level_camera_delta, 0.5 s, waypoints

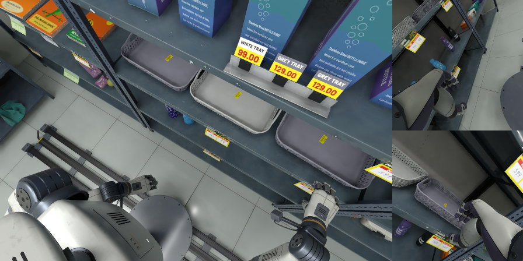R 375 747 38, 29 90 31, 52 -42 74, 41, tips 15 19 125, 21 75 125, 4 74 126, -12 75 121, -28 77 110. L -258 1093 83, 8 99 9, -96 10 -27, 41, tips 15 -19 124, 21 -75 126, 4 -74 125, -12 -75 122, -27 -77 109. Base. Camera 1767, -2 94 34, 100 2 0

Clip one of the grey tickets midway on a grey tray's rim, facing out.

R491372485501501506501t500500499i500500500r500500500l500500500 L500377500500500500499t500500500i500500500m500500500r500500500l500500499 B500500500
